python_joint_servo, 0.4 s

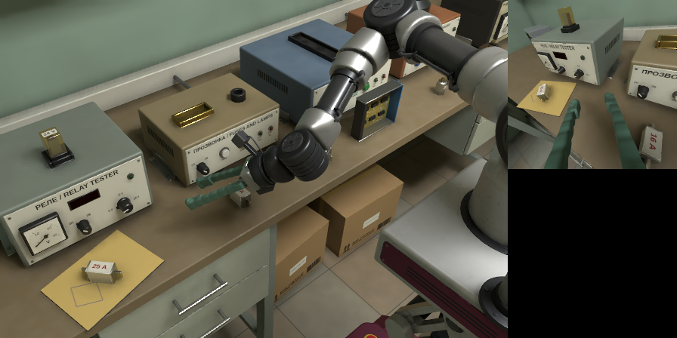R joints 23 88 61 129 9 -63 101, 530 304 104, 66 50 -56, 61 -80 0, 50. Torso joints 337. Camera -92 639 776, 59 -46 -66, -62 -78 -1
arm.servo_j([0.404, 1.536, 1.068, 2.251, 0.157, -1.102, 1.759])
arm.gripper.move(0.050)
torso.move(0.337)

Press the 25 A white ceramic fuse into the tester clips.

arm.servo_j([0.650, 1.505, 1.008, 2.355, 0.070, -1.031, 1.757])
